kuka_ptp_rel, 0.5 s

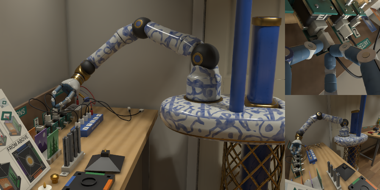R joints 33 67 30 73 41 49 -140, 686 41 102, 32 77 -55, -17 61 77, 10, tips 0 -25 146, 7 0 143, -8 0 144. Torso joints 583. Base. Camera 66 1374 510, 17 -95 -25, -98 -18 0

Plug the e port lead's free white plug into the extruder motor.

PTP_REL {A1 -0.07, A2 0.62, A3 0.00, A4 -0.27, A5 -0.07, A6 -0.19, A7 -0.28}
GRIP(7.8)
